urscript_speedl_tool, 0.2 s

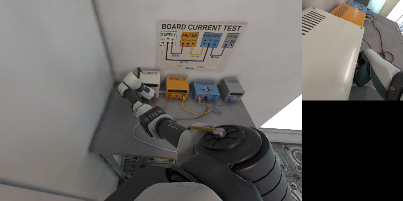R -22 658 613, -10 94 31, 97 16 -16, 0, tips 14 36 105, 19 56 108, 7 45 63, -10 43 56, -22 41 51. Base. Head -40 49. Camera 685, 0 75 66, 100 0 0

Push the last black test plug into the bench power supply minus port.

speedl(in_tool([-0.012, 0.003, -0.001, 0.00, 0.00, 0.00]), a=5)
rq_move(255)
set_thumb([-0.010, -0.037, 0.024])
set_index([-0.007, 0.036, 0.030])
set_middle([0.000, 0.000, 0.000])
set_ring([0.000, 0.000, 0.000])
set_little([0.000, 0.000, 0.000])
set_base([0.000, 0.000, 0.00])
set_head([0.00, 0.00])
